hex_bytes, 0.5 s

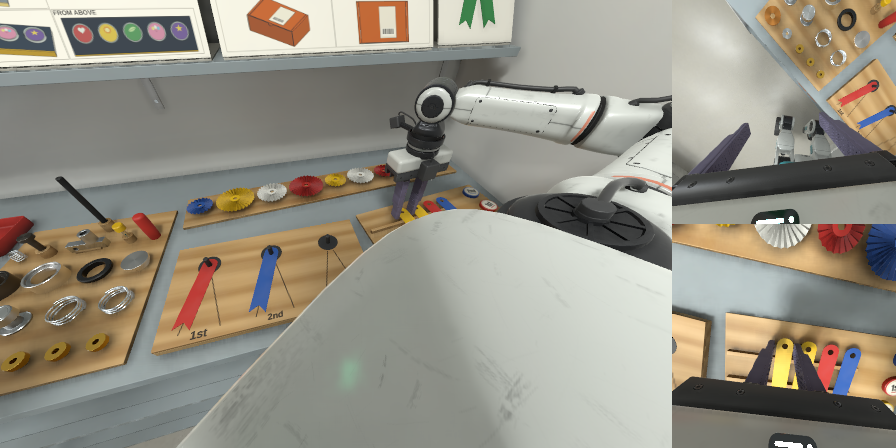R 173 388 423, 0 100 0, 93 0 36, 34. L -367 168 -43, 0 100 0, 35 0 94, 128. Base. Head -52 46. Camera 415, 0 72 70, 100 0 0

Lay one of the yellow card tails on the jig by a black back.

7EC801802800800800CF0800800800800800800000800800800800800
